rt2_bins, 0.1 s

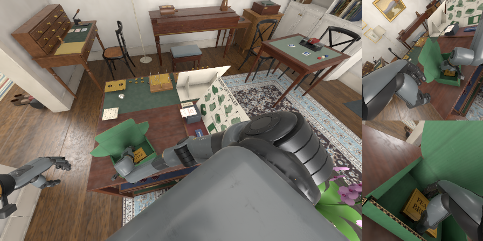R 508 50 824, -1 -23 -97, 100 2 -1, 88, tips 17 -6 124, 28 99 125, 6 99 125, -17 99 121. L 461 262 1125, 0 -1 -100, -71 70 -1, 31, tips 17 -23 123, 26 -71 124, 6 -71 125, -15 -71 121. Base. Head -36 55. Camera 109 -42 1633, 46 -34 -82, -59 -81 0

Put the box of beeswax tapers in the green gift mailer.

0 128 128 138 128 128 128 20 128 128 128 128 128 128 128 128 128 128 128 128 128 128 128 128 128 128 172 128 128 128 128 128 128 128 128 128 128 128 128 128 128 128 128 128
